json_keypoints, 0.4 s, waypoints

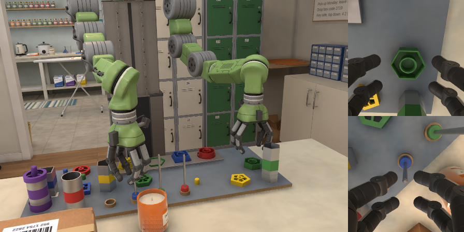R 673 -103 961, 0 0 -100, 72 70 0, 19, tips 18 -17 147, 18 17 147, -18 17 146, -18 -17 147. L 558 306 942, 0 0 -100, 0 100 0, 61, tips 19 38 147, 18 -39 146, -18 -39 147, -18 38 146. Base. Camera 1380 -141 1335, -93 21 -30, 23 97 -3
{"right": {"points": [673.7, -103.6, 1081.5, 659.4, -117.0, 961.5, 687.4, -89.9, 961.5], "thumb": [18.3, -17.5, 146.9], "index": [18.4, 17.5, 146.8], "middle": [-18.4, 17.4, 146.4], "ring": [-18.4, -17.0, 146.6]}, "left": {"points": [558.4, 306.7, 1061.7, 558.5, 347.0, 941.6, 558.5, 265.8, 941.8], "thumb": [18.9, 38.4, 146.5], "index": [18.4, -38.8, 146.5], "middle": [-18.4, -38.8, 146.6], "ring": [-18.4, 38.4, 146.3]}, "base": [0.0, 0.0, 0.000]}

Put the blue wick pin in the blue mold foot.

{"right": {"points": [673.8, -103.8, 1076.2, 659.7, -117.2, 956.2, 688.0, -89.7, 956.3], "thumb": [18.3, -17.6, 146.9], "index": [18.4, 17.6, 146.8], "middle": [-18.4, 16.6, 146.8], "ring": [-18.4, -17.3, 146.7]}, "left": {"points": [558.8, 306.1, 1061.4, 559.0, 347.3, 941.6, 558.6, 266.0, 941.2], "thumb": [18.9, 38.8, 146.5], "index": [18.4, -38.5, 146.7], "middle": [-18.4, -38.6, 146.8], "ring": [-18.4, 37.8, 146.3]}, "base": [0.1, 0.1, 0.000]}
